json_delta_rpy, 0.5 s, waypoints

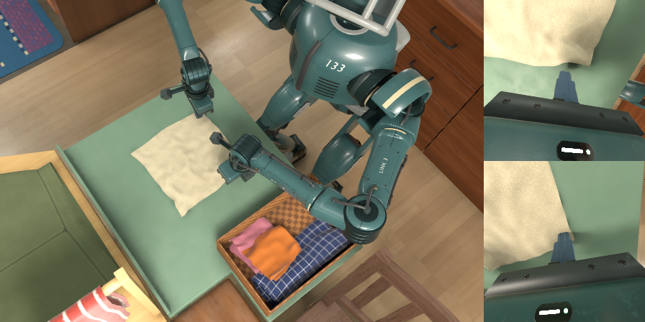R 368 -171 13, 0 0 -100, -17 -99 -1, 0. L 403 55 39, -1 -17 -99, -100 -1 2, 0. Base. Camera 734 437 1212, -28 -31 -91, -79 61 4

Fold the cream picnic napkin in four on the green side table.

{"right": {"position": {"x": -0.6, "y": -0.7, "z": -2.9}, "rotation": {"roll": -0.1, "pitch": 0.2, "yaw": 0.0}}, "left": {"position": {"x": 7.7, "y": -16.7, "z": -25.5}, "rotation": {"roll": 7.9, "pitch": -0.4, "yaw": -0.5}}}
